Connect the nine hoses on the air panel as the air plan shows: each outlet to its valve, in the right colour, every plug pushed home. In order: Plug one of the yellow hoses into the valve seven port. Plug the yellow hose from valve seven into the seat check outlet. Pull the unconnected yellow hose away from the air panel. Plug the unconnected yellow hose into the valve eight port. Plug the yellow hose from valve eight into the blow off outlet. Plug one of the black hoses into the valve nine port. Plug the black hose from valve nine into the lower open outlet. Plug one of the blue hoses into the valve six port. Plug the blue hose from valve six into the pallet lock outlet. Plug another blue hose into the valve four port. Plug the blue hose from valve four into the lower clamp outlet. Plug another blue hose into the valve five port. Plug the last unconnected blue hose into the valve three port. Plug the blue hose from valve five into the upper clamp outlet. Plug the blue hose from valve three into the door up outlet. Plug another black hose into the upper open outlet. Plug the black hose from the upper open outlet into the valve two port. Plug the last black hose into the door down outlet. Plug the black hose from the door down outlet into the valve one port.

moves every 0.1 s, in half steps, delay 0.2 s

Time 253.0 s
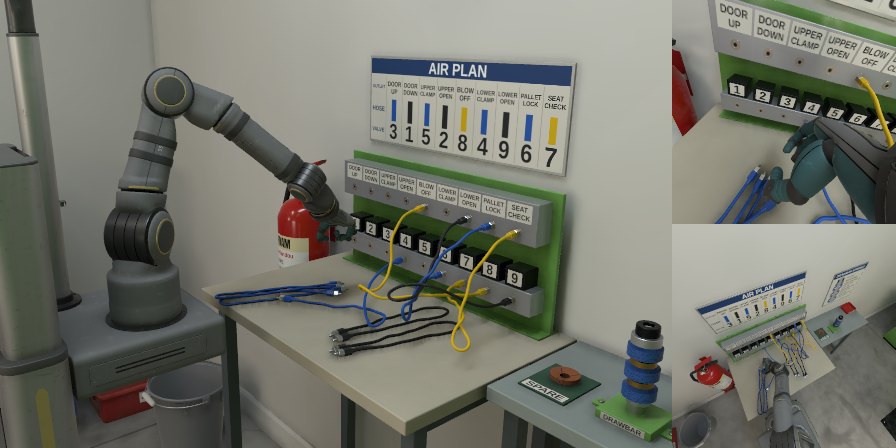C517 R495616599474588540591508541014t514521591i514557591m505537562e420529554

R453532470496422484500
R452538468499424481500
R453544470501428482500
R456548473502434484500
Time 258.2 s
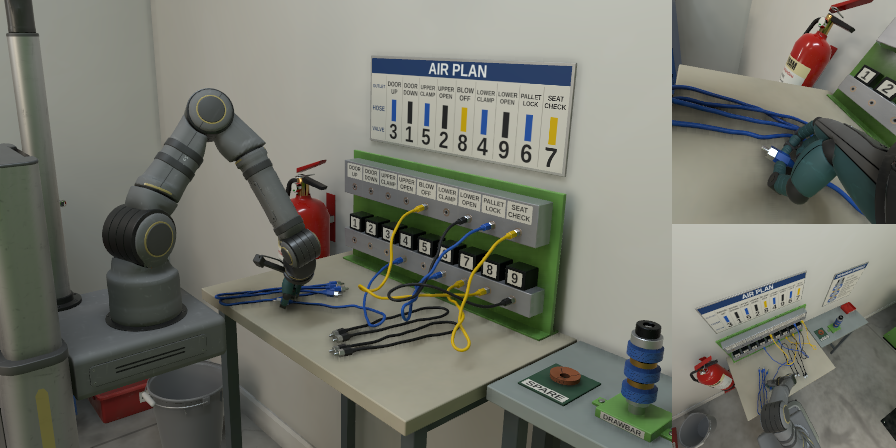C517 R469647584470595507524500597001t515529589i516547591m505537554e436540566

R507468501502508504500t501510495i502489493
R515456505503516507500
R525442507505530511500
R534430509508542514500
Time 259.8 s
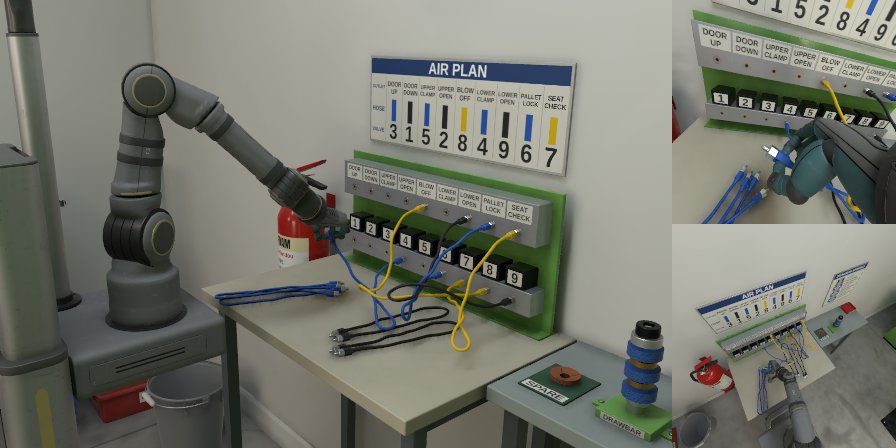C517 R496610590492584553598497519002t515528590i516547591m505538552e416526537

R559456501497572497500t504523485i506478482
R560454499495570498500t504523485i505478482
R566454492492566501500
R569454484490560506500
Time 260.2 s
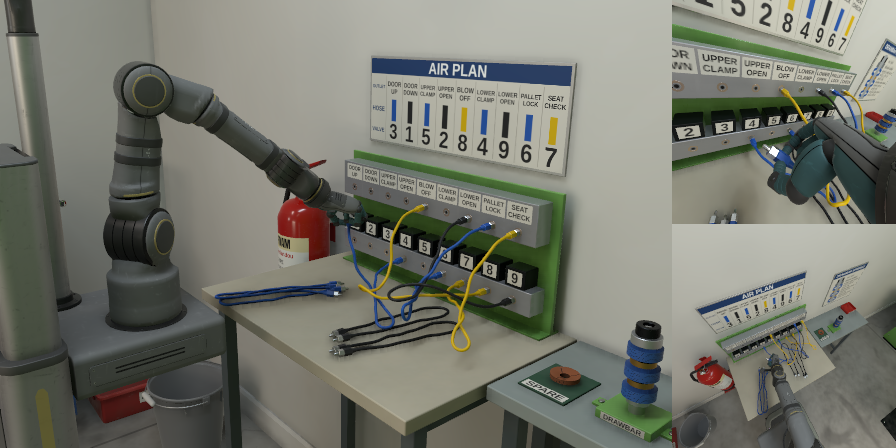C517 R507603590518584550597495475001t515529589i516547591m505538553e415525536

R574456475488556512500
R576458470489550515500
R580468469489544515500
R583482470491538515500
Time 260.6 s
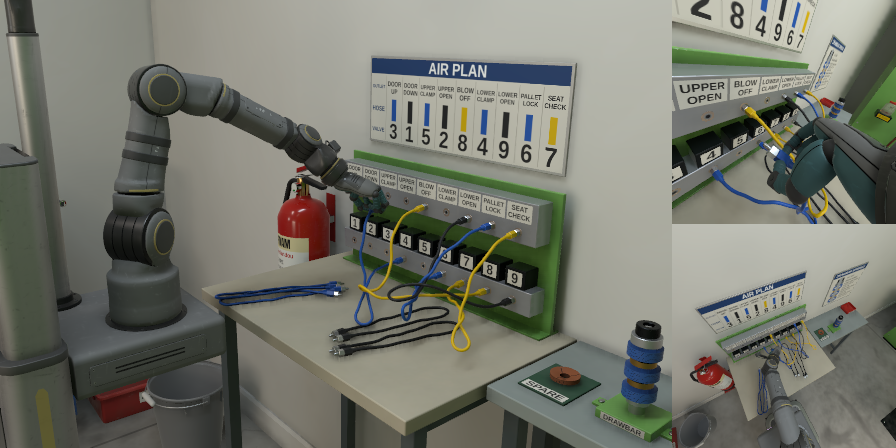C517 R520594586530588536580497441001t516529589i516547591m505538553e418527546

R589506474492532512500
R592526477495524509500
R585538480498516505500
R570538486499510503500
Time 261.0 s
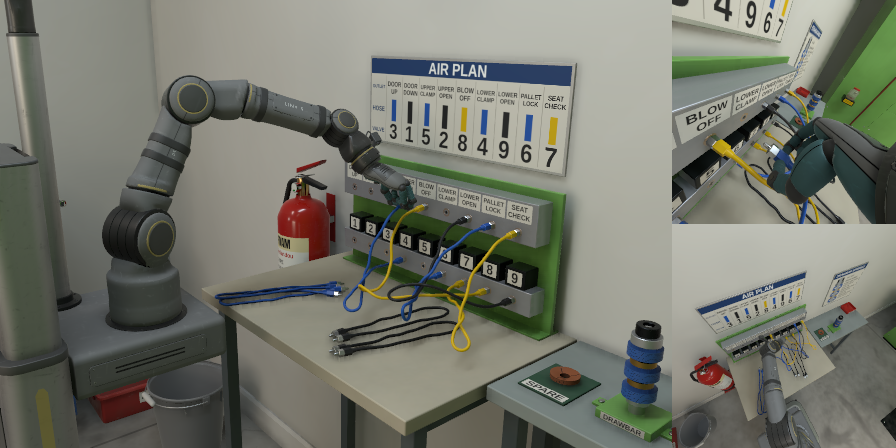C517 R535592581529593524564500424001t516529589i516547591m505538553e428533559

R552528500
R539516510
R522506512
hold
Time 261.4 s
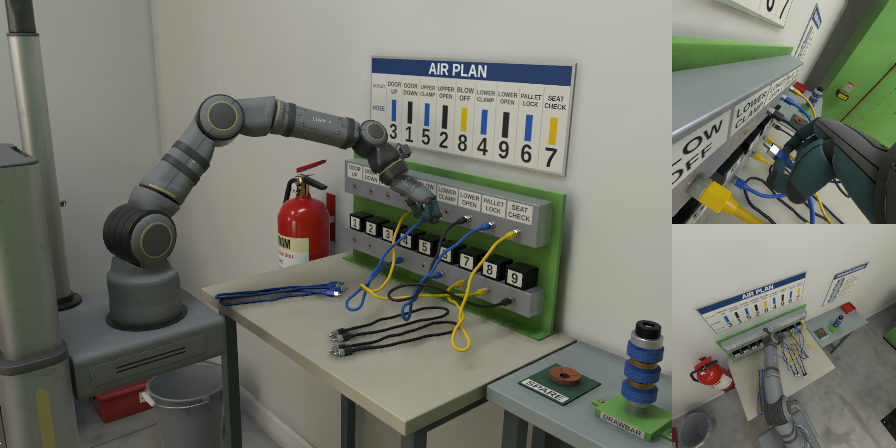C517 R547599579528594521560501420001t517529589i516547591m505538553e441543565

R503498501
Rt502519489i505480484m500500499
Rt501515493i504483488m500501498
Rt500511495i503487491
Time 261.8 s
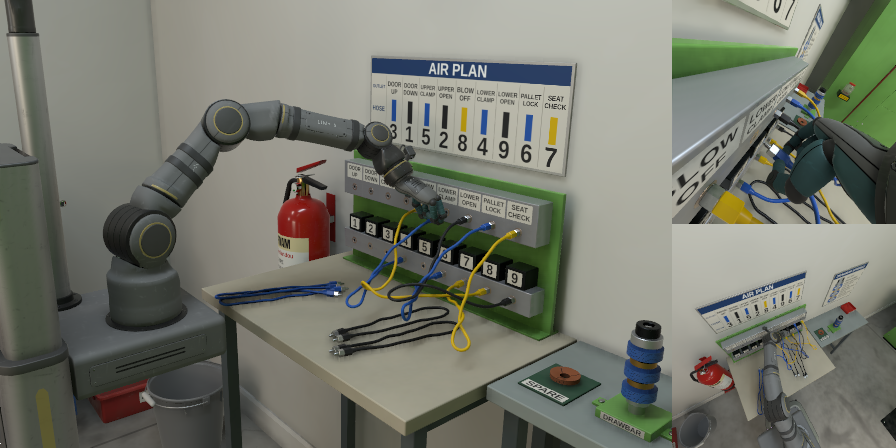C517 R549599580528593522560500420001t517529589i516547591m505538553e444546566

Rt500510496i503488492
Rm500500501
hold
hold
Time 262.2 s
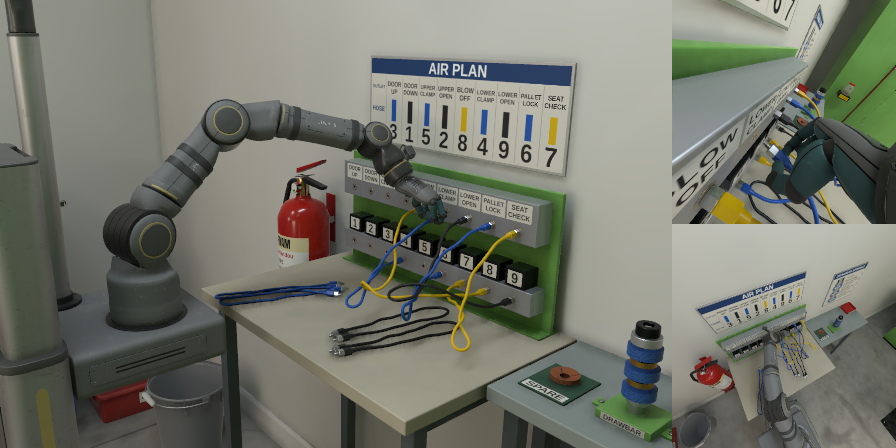C517 R549599580529593522560500420003t517527590i515547592m505539551e444546566

hold
hold
hold
hold
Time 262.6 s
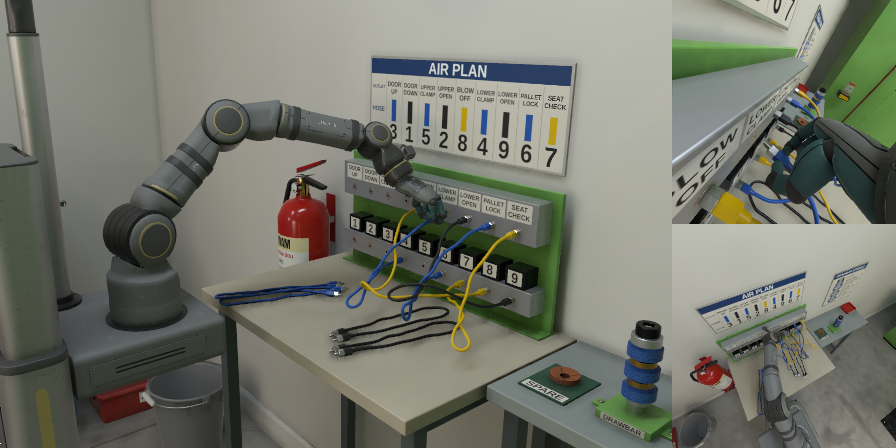C517 R549599580529593522560500420003t517527590i515547591m505539552e444545566

hold
hold
hold
hold
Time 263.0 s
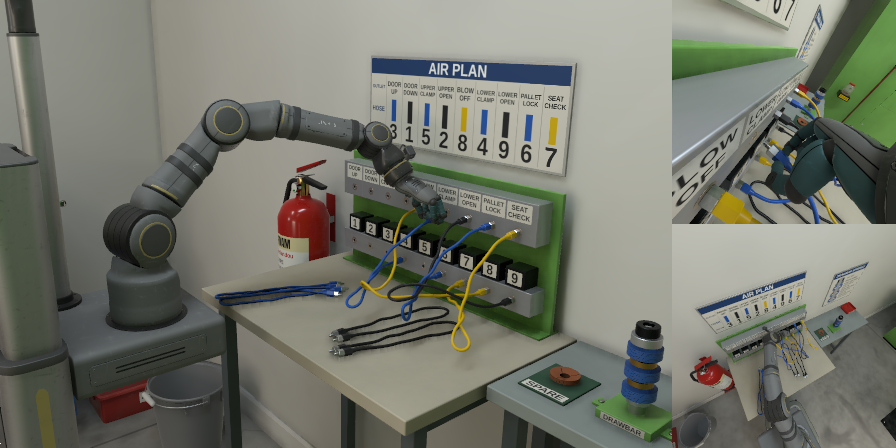C517 R549599580529593522560500420003t517527590i516547591m505539552e444545566

hold
Rt499512495m500499501
hold
hold
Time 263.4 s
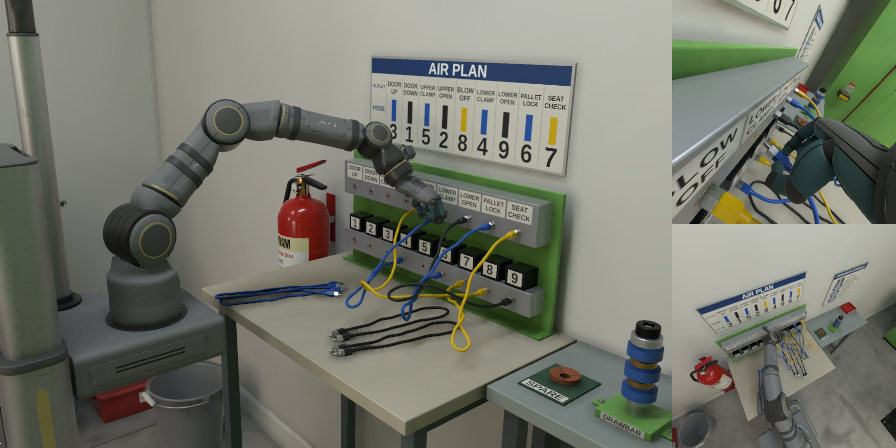C517 R549599580529593522560500420003t517527590i516547591m505538552e444545566

hold
hold
R508498503500492500500
R514498507500484500500
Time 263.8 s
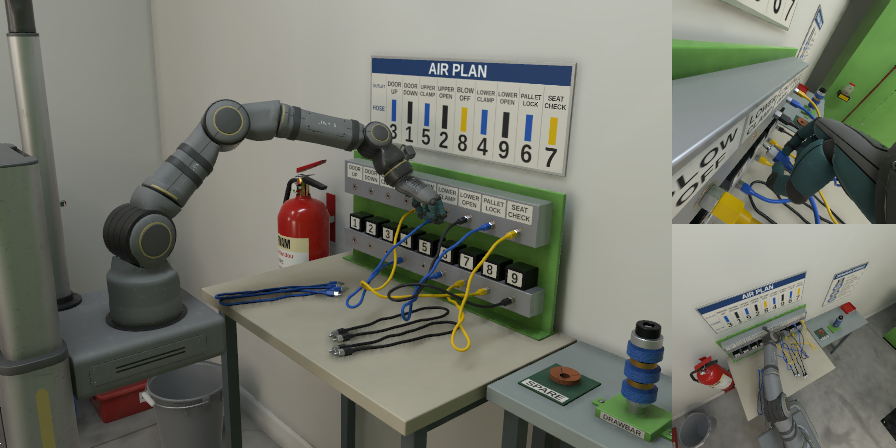C517 R549599580529593522560500420002t516527591i516547591m505538553e444545566

R514498507500486500500
R509498507500492500500
R507498506
R509500505
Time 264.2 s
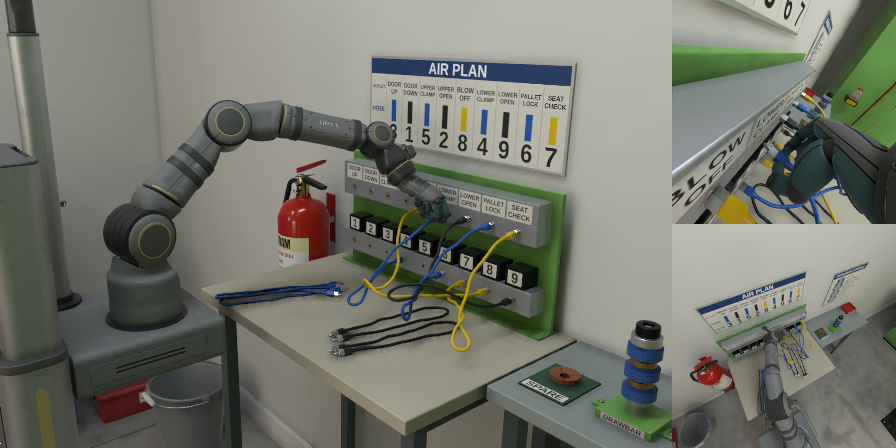C517 R550599581527593523565500424002t516527591i516547591m505538553e445546565

hold
R505500502
R503494503
R503492501t501513493
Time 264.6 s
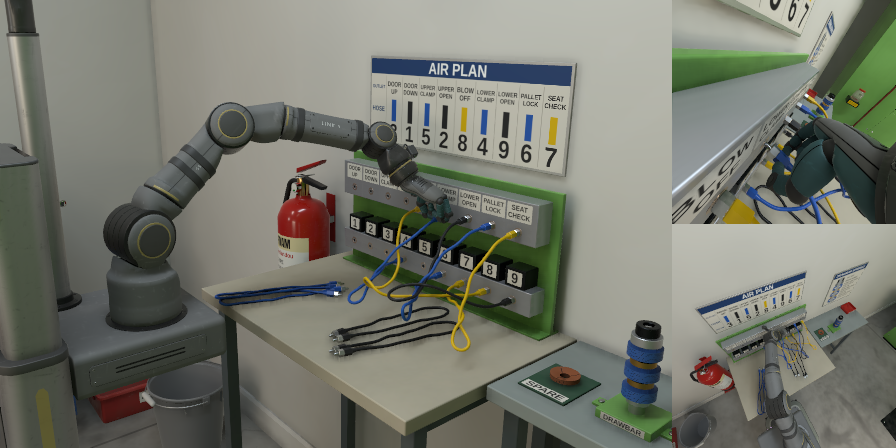C517 R552599582527593524566500425002t515527591i516547591m505538553e446547565

R503490501t501516491i503486490
R502490504t502518489i504484488
Rt502520488i504482486
Rt503522486i505480484
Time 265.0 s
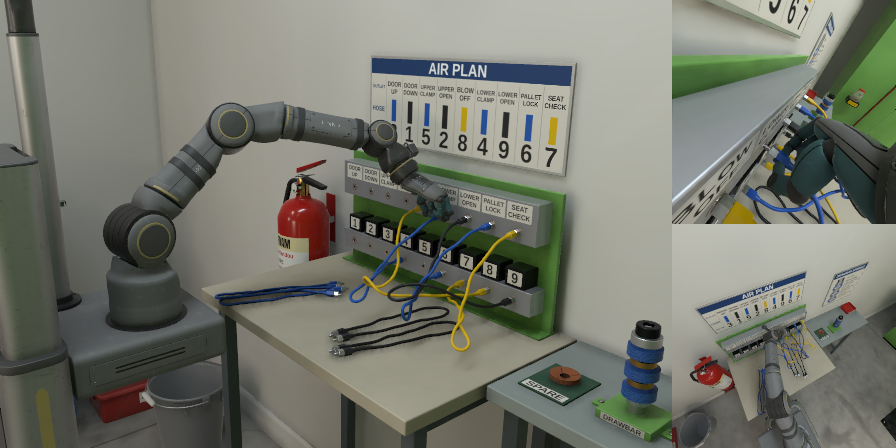C517 R552598582527593524566500425002t515527590i516547591m505538553e446547565

Rt503524484i505478482
hold
hold
R502496504507502491500
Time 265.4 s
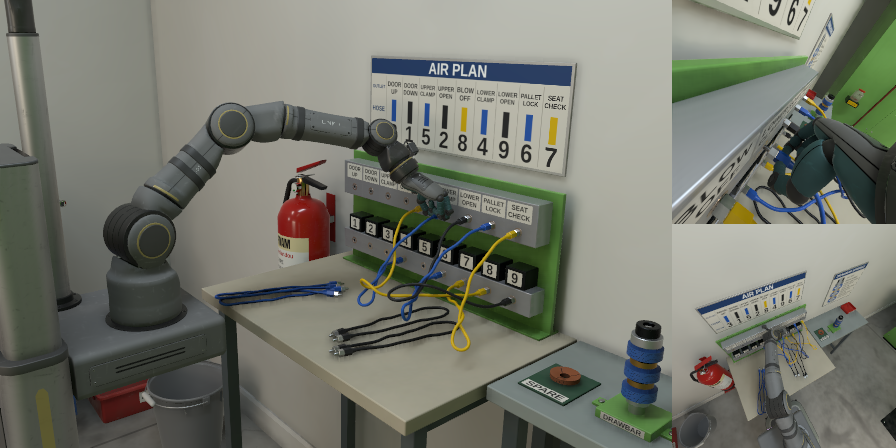C517 R552597582527593524566500424001t515528590i516547591m505538553e446547565

R502496504515506483500
R503494507521510474500
R505494511524512470500
R505494513523512471500
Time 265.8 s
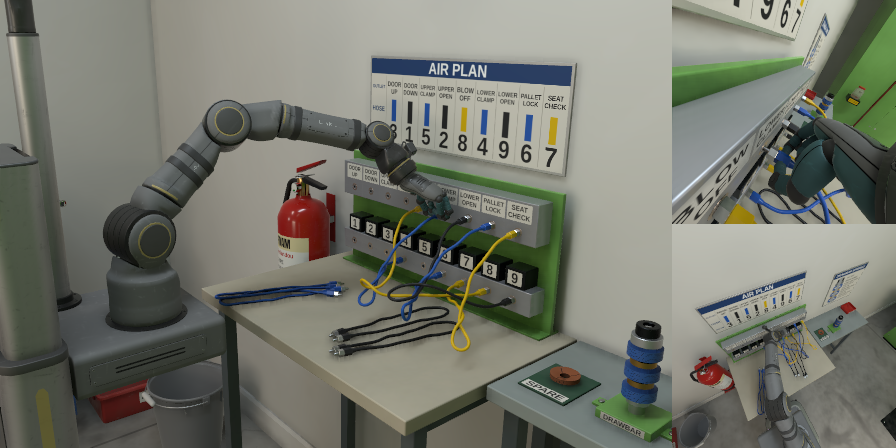C517 R552597582533590528564500423001t514529590i516547591m505538553e444546565

R509494516518512475500
R509494516513508484500
R506492515i506478480
hold
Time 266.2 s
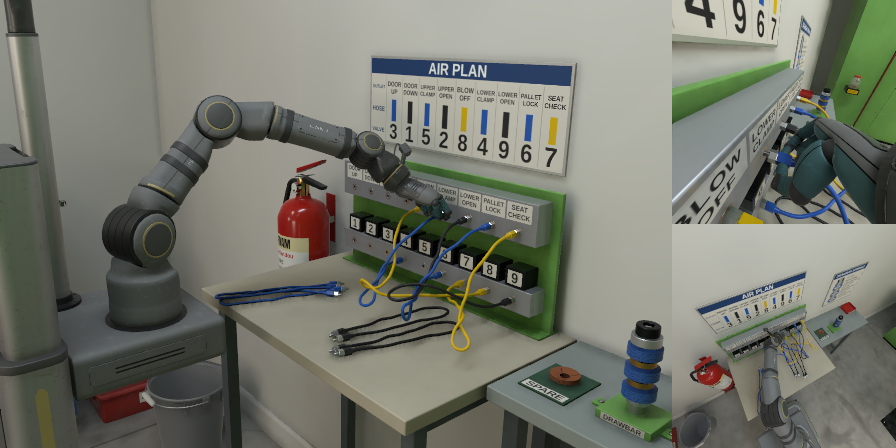C517 R553597583550580535557500418000t511529589i516547592m505538553e440544568

hold
hold
R504494514501502497500t510522485
R502494514501506497500
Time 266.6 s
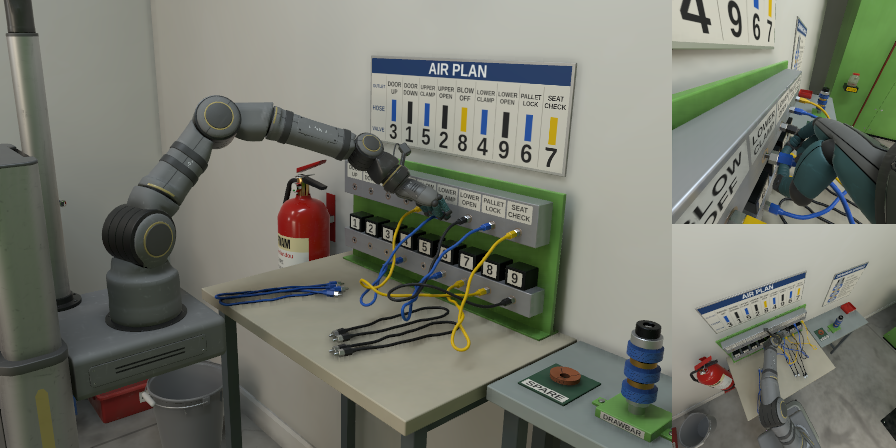C517 R554597584551578535556501417000t510530589i515547592m505538553e439544569

R503492518500510496500
R504492520502512495500
R507492521502512495500
R509492522503512497500t508522484i506478481
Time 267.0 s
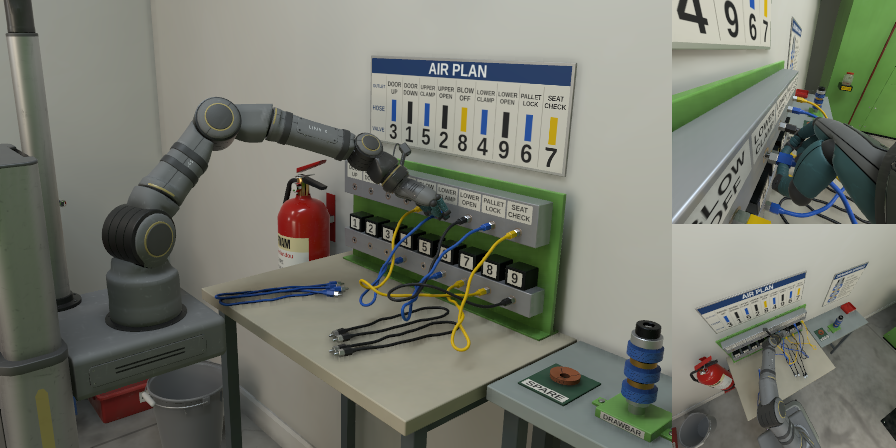C517 R553597584554578533552500414000t511529589i515547592m505538553e439545570

hold
R510492520
hold
hold
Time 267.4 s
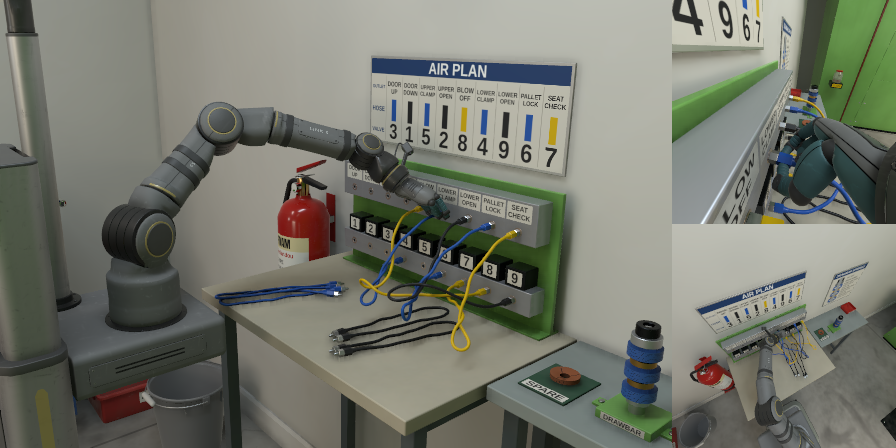C517 R554597585557577529545501411000t510530589i515548592m505538553e439548573

R506492515
R508490514499496498500
hold
hold
R507492517501496497500
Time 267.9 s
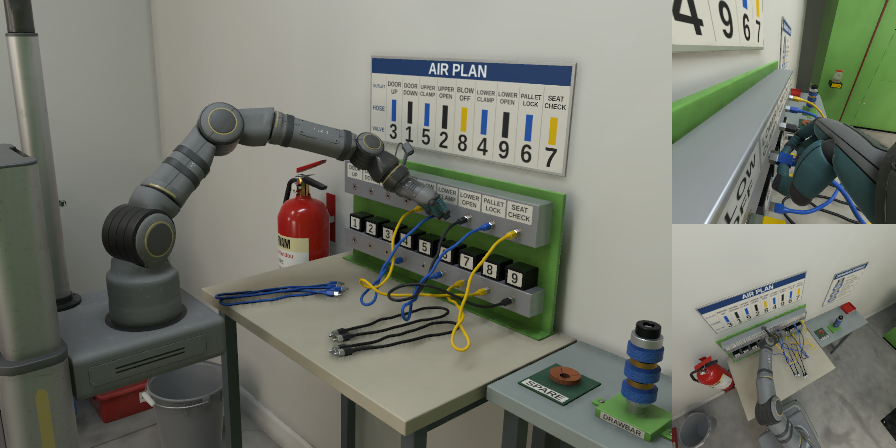C517 R554597585557577529545501411000t510530589i515548592m505538553e440548573

hold
hold
hold
R503496507502498499500t504512493i503487492
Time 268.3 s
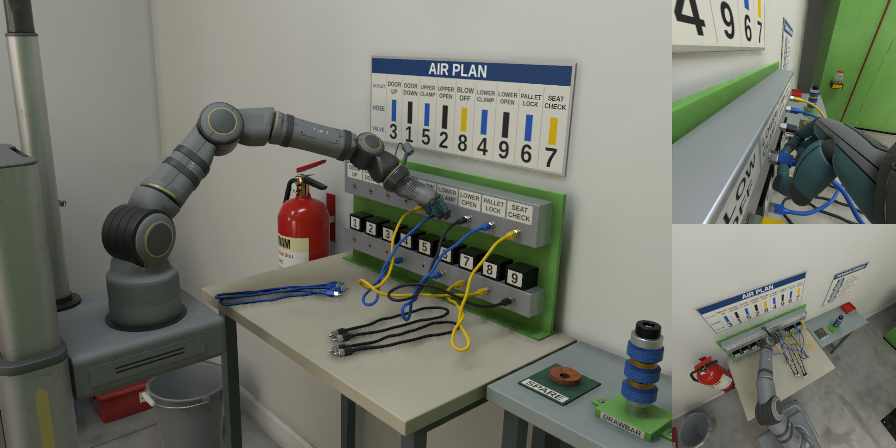C517 R554597585557577530546500411000t510530589i515548592m505538553e440548573

R500498500500500500500t500499500i500499500
R499500498i500501500
Rt500499500i500501500
Rt500498499i500501499
Rt500498500i500501500
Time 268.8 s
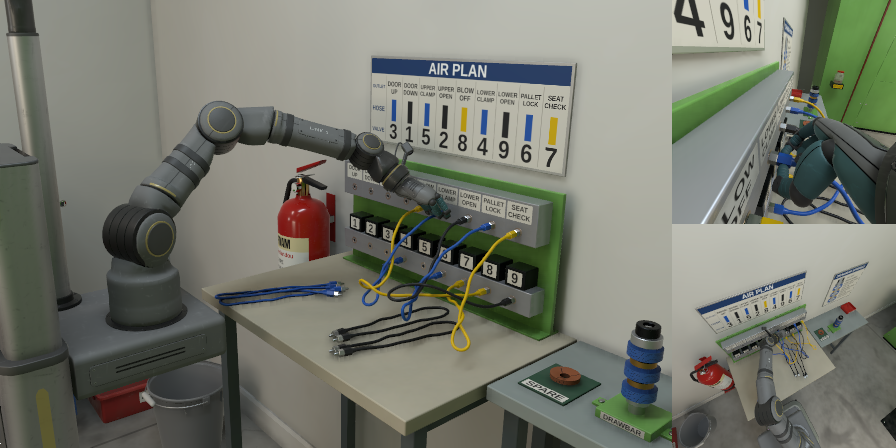C517 R554596585557577530546500411003t510528590i515550592m505538553e439547572

R496492495t502492501i499508499m500499503
R490482491t503494501i499509499m500500504
R479466481t503497500i499506499m500500505
R466456471t503500500i500501500m500500505
R453450459m500500505
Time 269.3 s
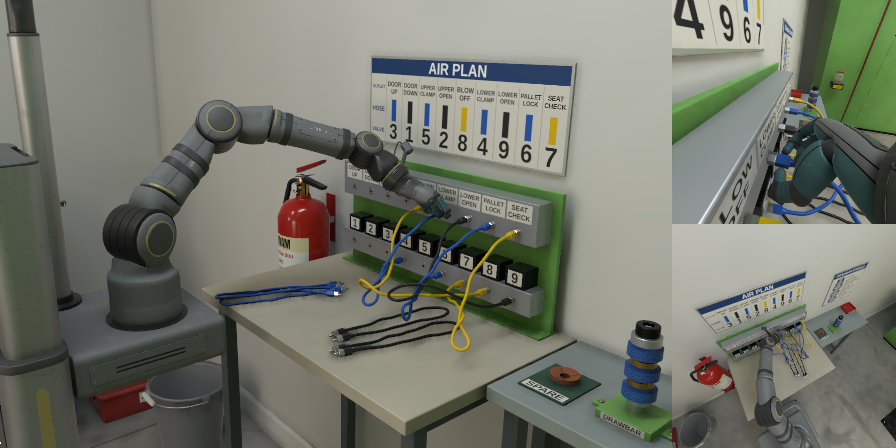C517 R553595584557577530546500411013t511521590i514556591m505537555e438546572

R447454455m500500504
R460470467
hold
hold
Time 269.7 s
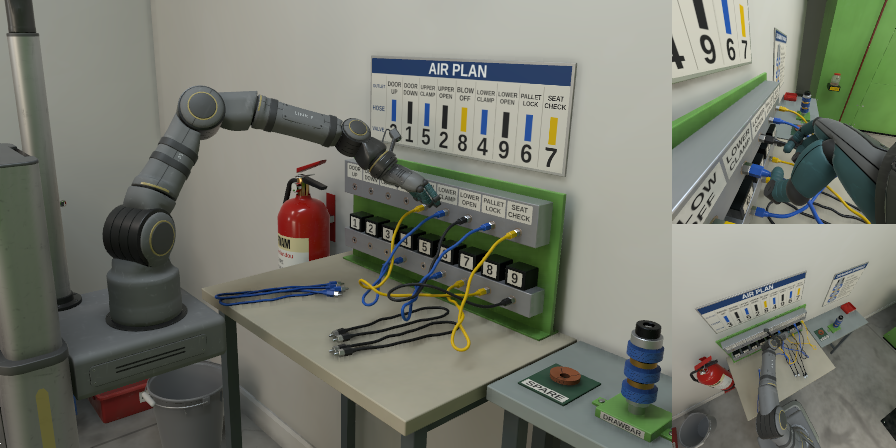C517 R546587578557576530546500411014t514521590i514558591m505537561e430538567

hold
hold
B500501500
B502510500
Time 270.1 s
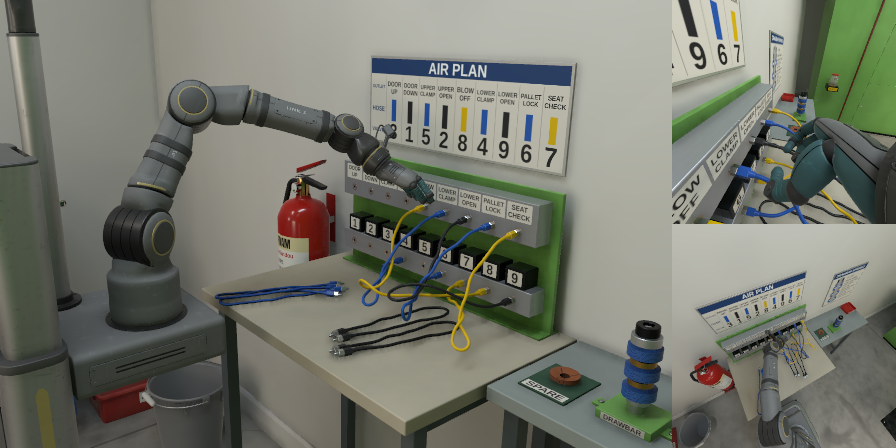C517 R543586576557577530546500411014t514521590i514558591m505537562e428536565

B505524500
B508536500
B509538500
B507530500
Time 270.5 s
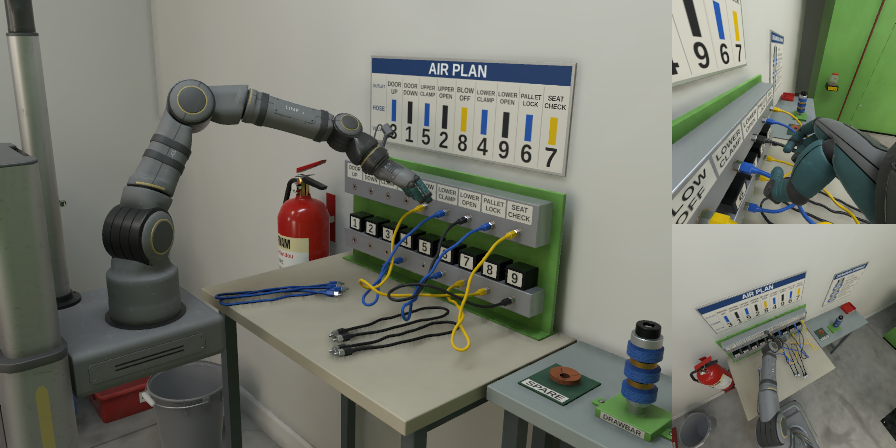C517 R542586579557577530546501411014t514521590i514558591m505537562e426536569

B503516500
hold
hold
hold
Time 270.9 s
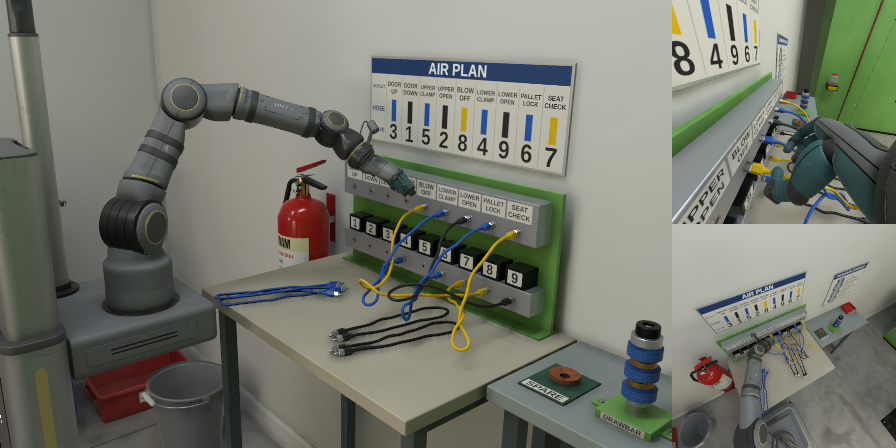C517 R535586593557577529546500411014t514521590i514558591m505537562e421537581

hold
hold
hold
R472506496498502505500
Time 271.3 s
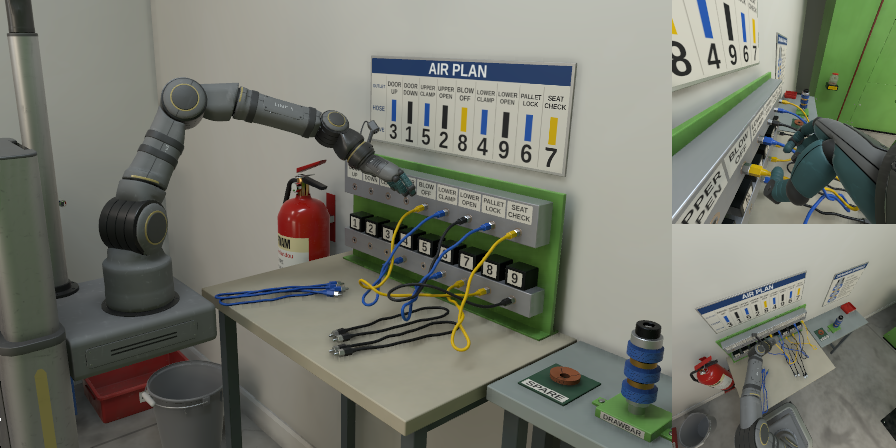C517 R536586592557577530546500411014t514521590i514558591m505537562e421536581

R443516498496504510500
R408542508492506516500
R389570519488508522500
R382594530487510525500
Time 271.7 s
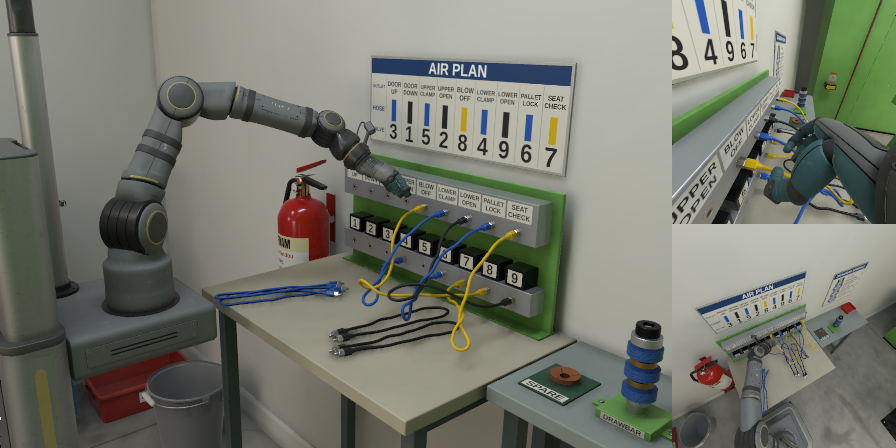C517 R531587592555578528545500411014t514521590i514558591m505537562e418535580

R384606533487510525500
R391616535489510524500
R400622535490508524500
R415622531491508521500
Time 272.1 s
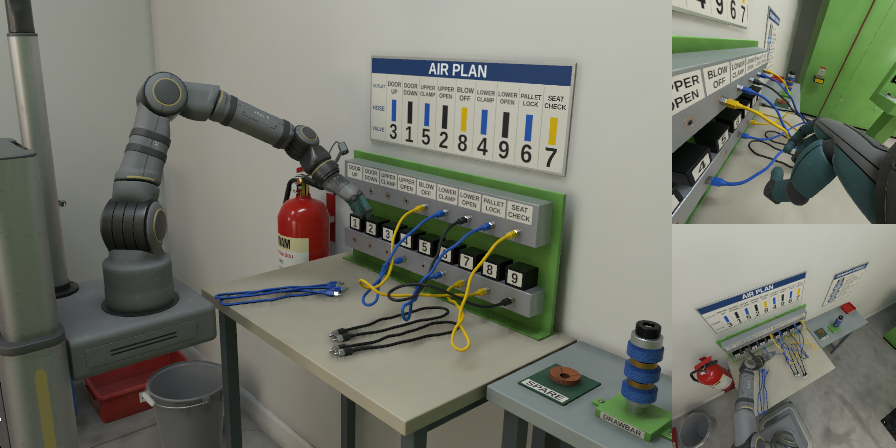C517 R511602596545587520541500409014t514521590i514558591m505537562e410534581

R430616525493506518500
R452598516496504512500
R473576509499502507500
R488546503
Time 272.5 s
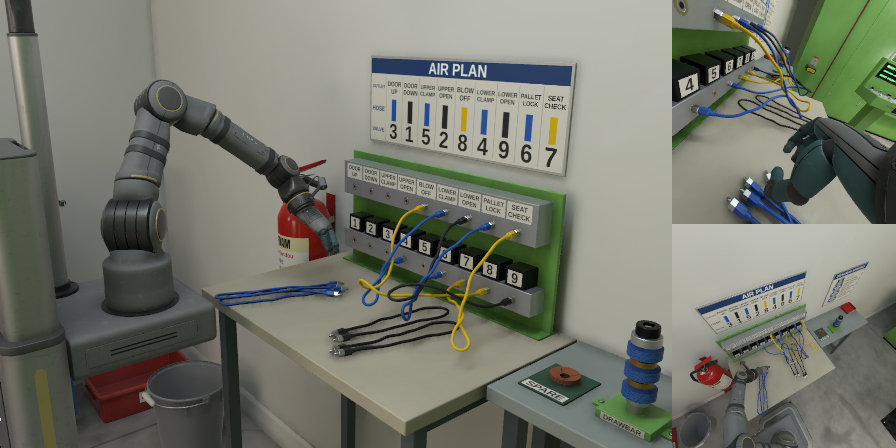C517 R494624602535593513536499407014t514521590i514558591m505537562e407539590

hold
hold
hold
hold
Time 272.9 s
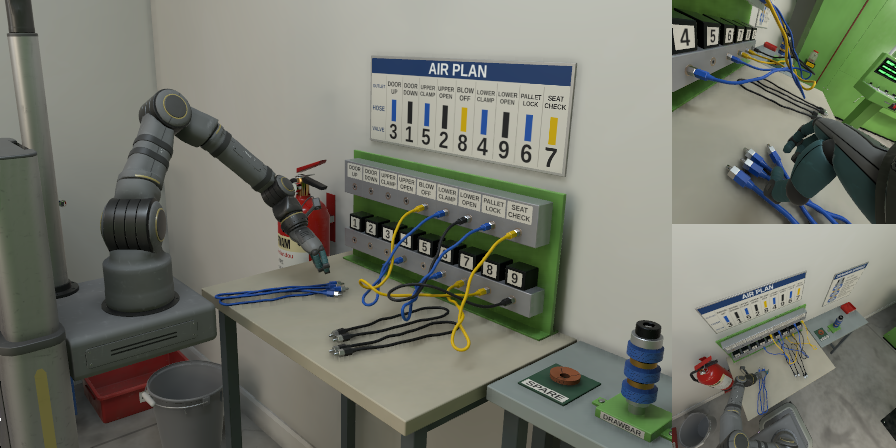C517 R490634603532594512535500406014t514521590i514558591m505537562e408543595

R511516517490502496500
R519534535479506491500
R523550549469506489500
R522552547472506490500
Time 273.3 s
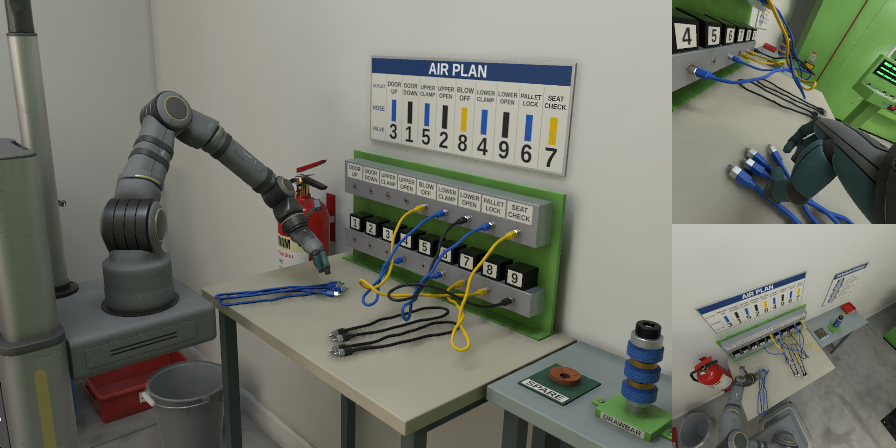C517 R491636604533594508534496406014t514521590i514558591m505537562e408545596

R514546529480504493500
R507534512
R502522504
R500512504
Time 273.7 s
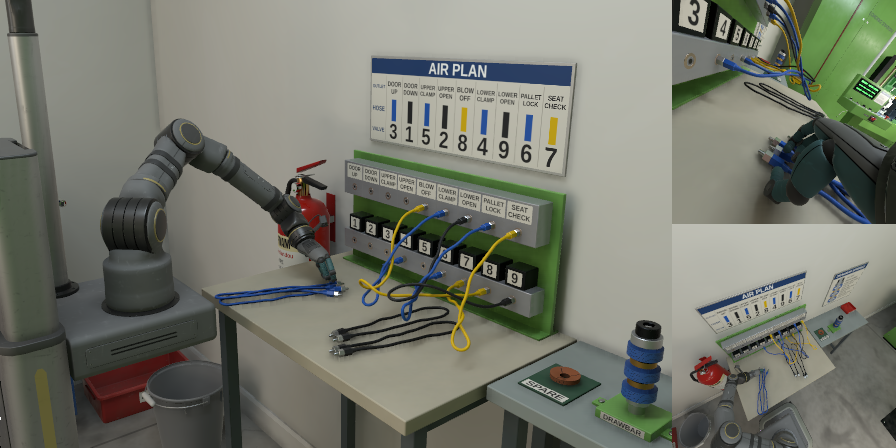C517 R495645611538592492530479407014t514521590i514558591m505537562e411561607

R498508510
R493508520502498499500
R491508530502496499500t500499501
R488510538500492500500
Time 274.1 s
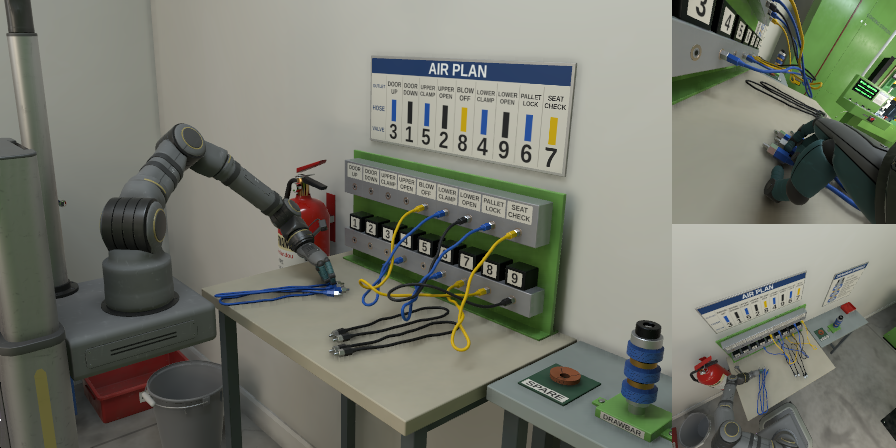C517 R494646612539592492530479407013t514522590i514558591m505537562e411563609

R485508541501488502500
R484508544499484503500t499495501
R484508544498480501500t498494502
R484506539497478499500t497493502
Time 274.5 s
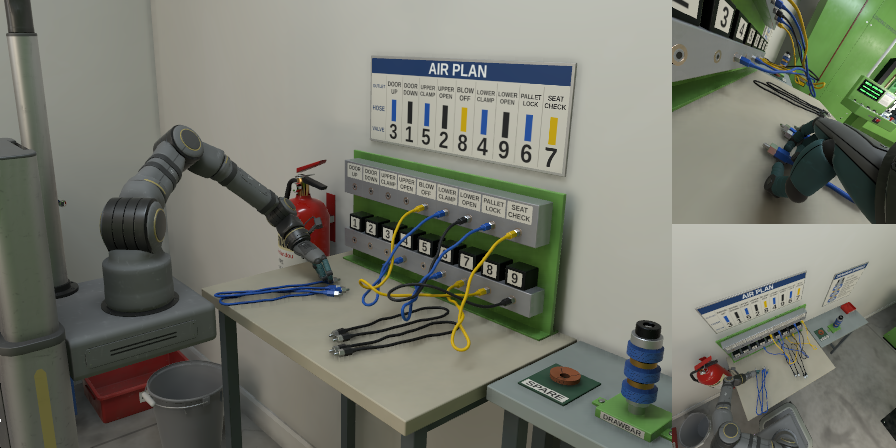C517 R492647619539592495535480408010t516525590i514558591m505537562e410564609

R490494524
R497482503500492500500t496493502
R507476475503502501500t497494502
R510474452505510502500t499499500
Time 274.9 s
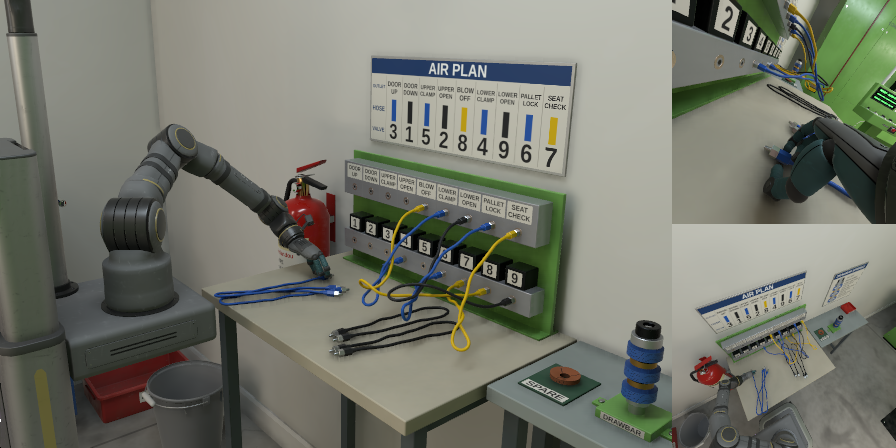C517 R490646625539592498544479413013t515521591i514558591m505537562e407564609

R513476438505514502500t501502499
R512478434505516502500t502503499
R512478434506516504500
R511480439506516504500
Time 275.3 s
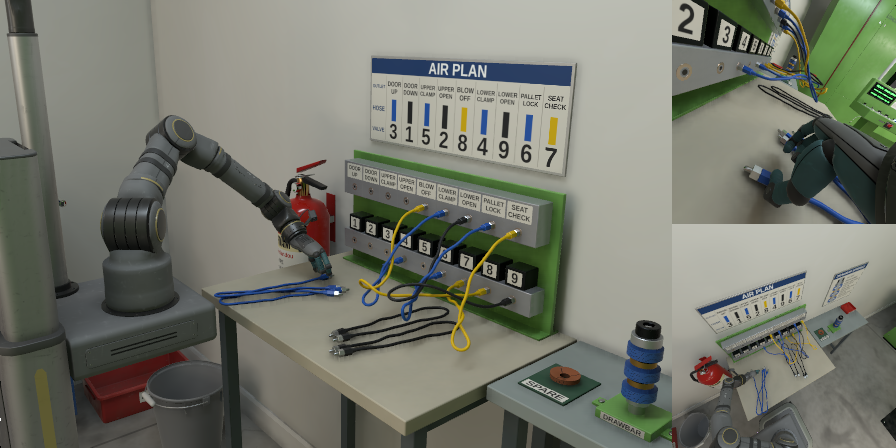C517 R491642617538592499540482410015t513519591i514558591m505537562e407559607

R508486458t500501500
hold
R502498495500502500500
hold
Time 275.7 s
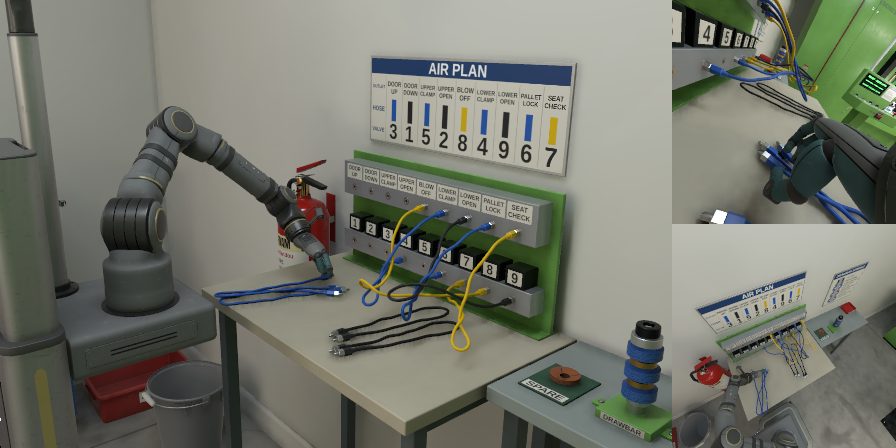C517 R493639607537593499532486406014t514521591i514558591m505537562e408554603

hold
hold
R508518494492508497500
R516536491487516495500
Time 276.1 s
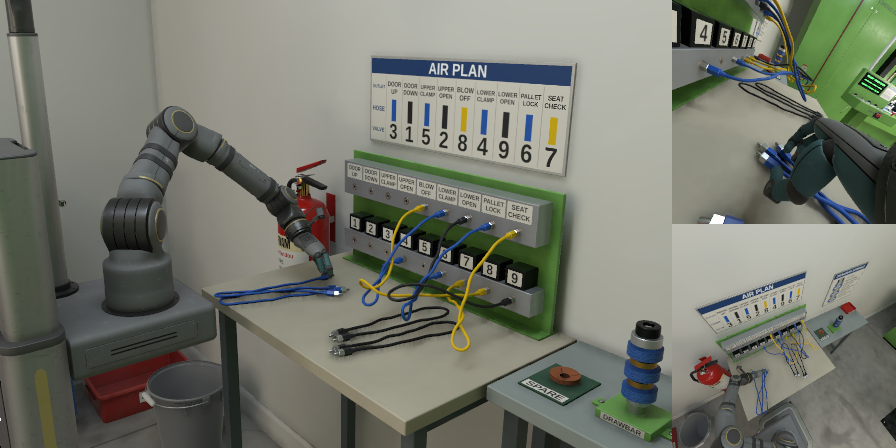C517 R493639607537593498532486406013t514521591i514558591m505537562e408553603

R514544492488516496500
R507536495
R501522497
R501512502
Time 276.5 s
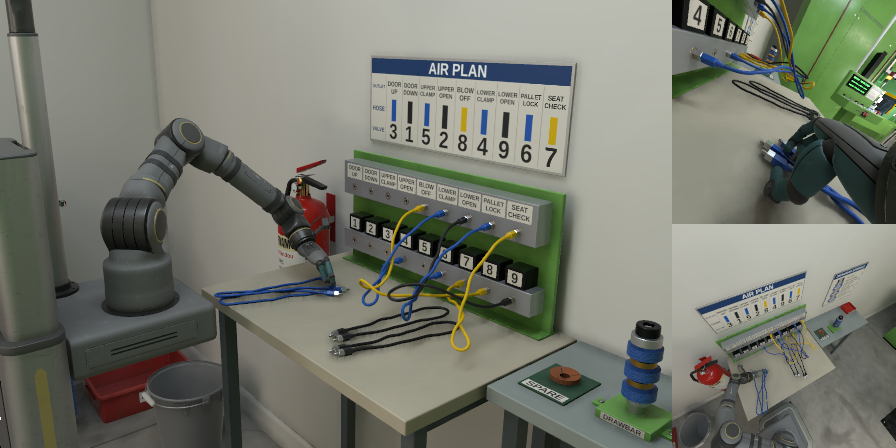C517 R495645606538592490524479405013t514521591i514558591m505537562e411560607

R499510509503496501500
R500506515505492502500
R498506520515484505500i500500502
R496506521523480508500
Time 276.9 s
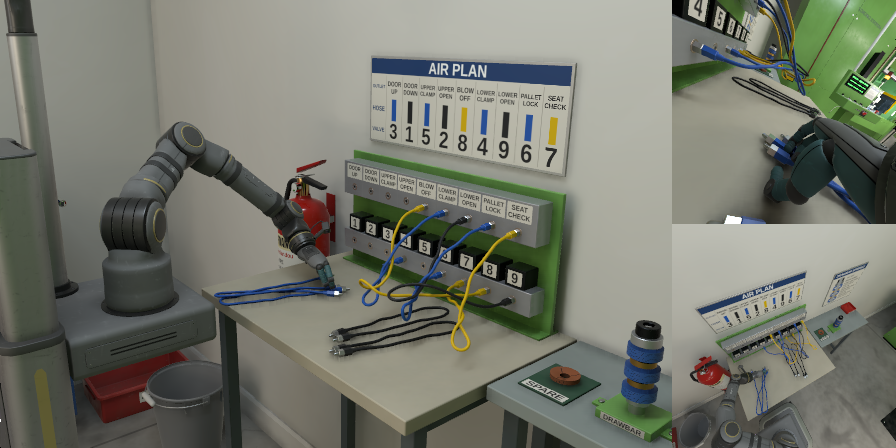C517 R494646606538592490524479405013t514522590i514557591m505537562e412563608

R494506518528478510500
R495508515526480511500
R499506509518486507500
R500504504
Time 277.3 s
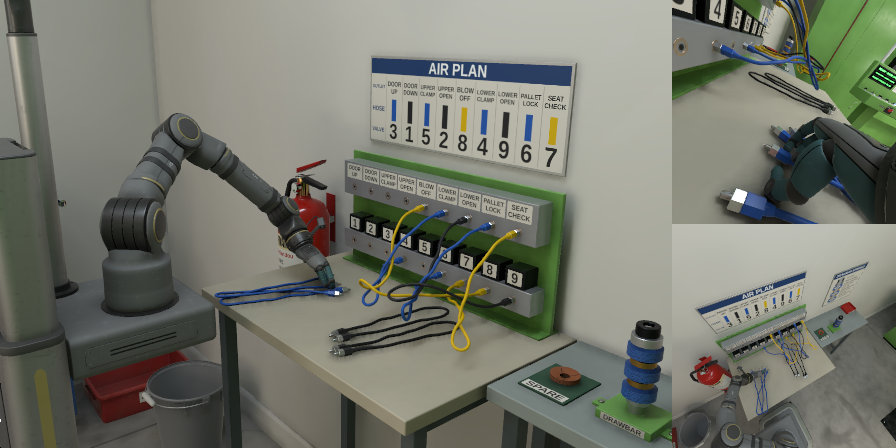C517 R493647610535594506536493407012t515522590i514558592m505537562e411557606

Rt499498501i499500500
hold
Rm500499500
hold
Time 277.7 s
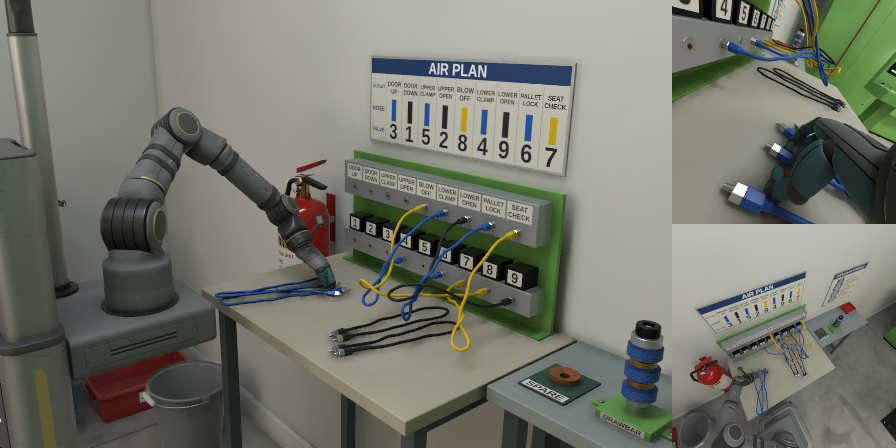C517 R493647611532594513540499408013t514522590i514557592m505537562e411554603

hold
hold
Rm500500501
Rt500501500i500497500
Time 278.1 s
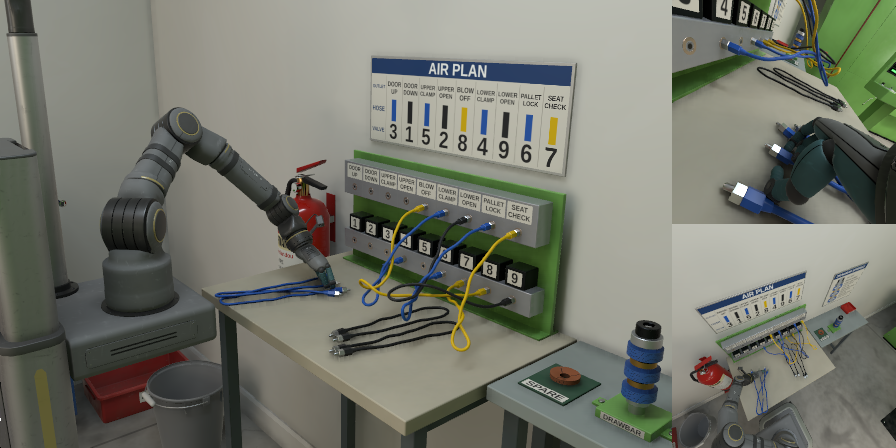C517 R493647611532594513540499408012t514522590i514557592m505536562e411554603

Rt500504500i501495500
hold
Rt500504500i500501500
hold
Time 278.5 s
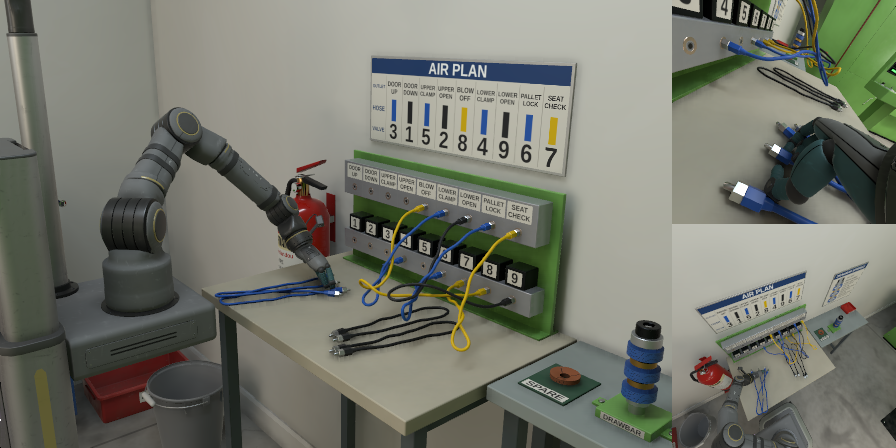C517 R493647611532594513540499408009t515524590i515554592m505536562e411554603

hold
Rt500502500
Rt500502500
hold
